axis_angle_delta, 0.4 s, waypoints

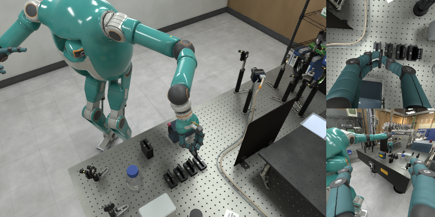R 397 -62 328, -24 96 -11, 97 24 4, 126, tips 0 -75 146, 12 74 147, -12 74 147. L 369 734 122, 13 34 -93, 85 -53 -7, 0, tips 0 8 144, 12 -8 146, -12 -8 146. Camera 893 867 901, -62 -30 -73, -42 91 -3

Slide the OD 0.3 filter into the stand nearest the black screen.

right position: 0.0 0.0 0.0
left position: 0.4 3.8 -2.7; rotation: 0.91 -0.41 -0.03 0.6; gripper: 0.0; thumb: 0.0 -2.6 -1.6; index: 0.0 2.1 -1.1; middle: 0.0 2.2 -1.2
